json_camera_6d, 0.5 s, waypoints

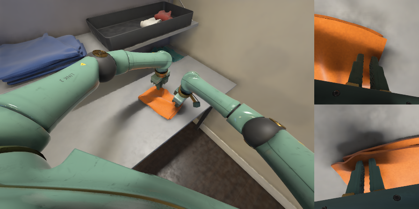R 120 -1 666, -11 47 88, -67 62 -42, 10. L 14 -111 718, -6 47 88, 69 -61 38, 13. Base. Head 17 54. Camera 565, 0 -58 -81
{"right": {"position": [0.120, -0.001, 0.666], "rotation": [0.735, 0.633, -0.243, -0.668, 0.616, -0.418], "gripper": 0.010}, "left": {"position": [0.014, -0.111, 0.718], "rotation": [-0.718, -0.630, 0.295, 0.694, -0.614, 0.377], "gripper": 0.013}, "base": [0.000, 0.000, 0.000], "head": [0.300, 0.948]}

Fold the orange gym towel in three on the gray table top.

{"right": {"position": [0.120, -0.001, 0.667], "rotation": [0.734, 0.634, -0.244, -0.670, 0.616, -0.415], "gripper": 0.010}, "left": {"position": [-0.010, -0.129, 0.733], "rotation": [-0.719, -0.629, 0.296, 0.693, -0.614, 0.378], "gripper": 0.013}, "base": [0.000, 0.000, 0.000], "head": [0.300, 0.948]}
